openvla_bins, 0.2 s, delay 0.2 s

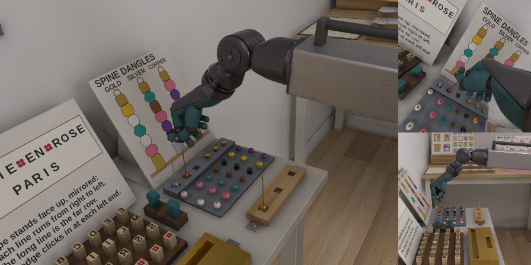R -20 23 764, 2 91 42, -79 -24 56, 0, tips 45 71 95, 20 40 112, 6 31 96, -8 27 80, -18 28 68. Base. Camera 1300, -11 -85 -51

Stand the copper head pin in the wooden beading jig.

129 137 133 128 128 128 0 128 128 128 128 128 128 128 128 128 128 128 128 128 128 128 128 128 128
